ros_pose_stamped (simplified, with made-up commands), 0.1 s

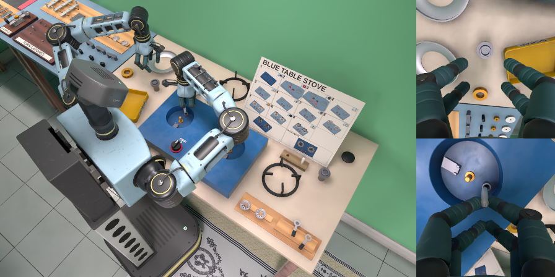R 400 64 117, 0 -1 -100, 76 65 -1, 5, tips 19 -11 131, 19 10 131, -19 6 130, -19 -6 130. L 403 308 166, -1 0 -100, -95 -31 1, 45, tips 19 31 131, 19 -30 131, -19 -30 131, -19 30 131. Base. Camera -67 -586 1120, 34 40 -85, 72 -69 -3
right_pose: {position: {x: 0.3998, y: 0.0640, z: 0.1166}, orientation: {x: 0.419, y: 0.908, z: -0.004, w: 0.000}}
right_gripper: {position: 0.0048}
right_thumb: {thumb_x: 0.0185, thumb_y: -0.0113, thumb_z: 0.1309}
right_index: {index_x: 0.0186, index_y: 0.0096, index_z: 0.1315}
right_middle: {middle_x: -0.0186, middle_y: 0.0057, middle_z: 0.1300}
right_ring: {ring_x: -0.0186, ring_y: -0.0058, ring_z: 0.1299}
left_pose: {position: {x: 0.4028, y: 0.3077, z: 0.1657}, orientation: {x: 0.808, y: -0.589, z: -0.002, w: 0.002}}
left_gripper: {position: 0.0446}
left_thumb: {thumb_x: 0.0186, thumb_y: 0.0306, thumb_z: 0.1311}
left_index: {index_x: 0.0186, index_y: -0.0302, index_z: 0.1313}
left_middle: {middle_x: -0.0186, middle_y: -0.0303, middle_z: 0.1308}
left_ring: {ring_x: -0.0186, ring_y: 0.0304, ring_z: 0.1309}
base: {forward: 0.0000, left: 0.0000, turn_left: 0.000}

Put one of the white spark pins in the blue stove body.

right_pose: {position: {x: 0.3997, y: 0.0638, z: 0.1105}, orientation: {x: 0.419, y: 0.908, z: -0.003, w: 0.000}}
right_gripper: {position: 0.0000}
right_thumb: {thumb_x: 0.0185, thumb_y: -0.0046, thumb_z: 0.1284}
right_index: {index_x: 0.0186, index_y: -0.0029, index_z: 0.1259}
right_middle: {middle_x: -0.0186, middle_y: -0.0022, middle_z: 0.1261}
right_ring: {ring_x: -0.0186, ring_y: 0.0026, ring_z: 0.1260}
left_pose: {position: {x: 0.4026, y: 0.3079, z: 0.1657}, orientation: {x: 0.808, y: -0.589, z: -0.002, w: 0.002}}
left_gripper: {position: 0.0453}
left_index: {index_x: 0.0186, index_y: -0.0311, index_z: 0.1308}
left_middle: {middle_x: -0.0186, middle_y: -0.0307, middle_z: 0.1309}
left_ring: {ring_x: -0.0186, ring_y: 0.0298, ring_z: 0.1311}
